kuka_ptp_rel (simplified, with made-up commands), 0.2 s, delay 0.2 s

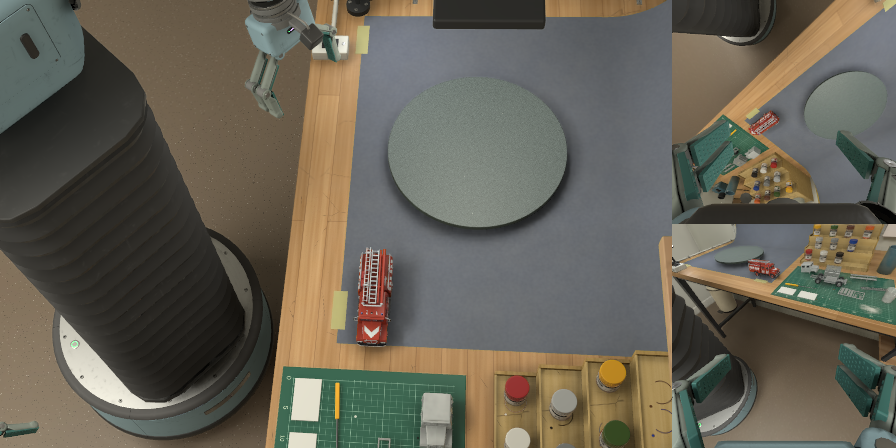R joints 18 39 61 91 -85 91, 418 -311 904, 28 76 -59, 92 -38 -5, 120. L joints -6 107 140 84 -63 -124, 305 332 1085, 26 -1 -97, -2 100 -2, 120. Torso joints 423. Camera 1015 -141 2210, -39 27 -88, 69 72 -9

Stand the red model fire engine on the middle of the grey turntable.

R: PTP_REL {A1 -0.06, A2 0.21, A3 0.42, A4 0.18, A5 -0.06, A6 0.38}
L: PTP_REL {A1 6.33, A2 -10.95, A3 -5.24, A4 -4.71, A5 -7.07, A6 6.83}
SET_torso({t1 -2.1})
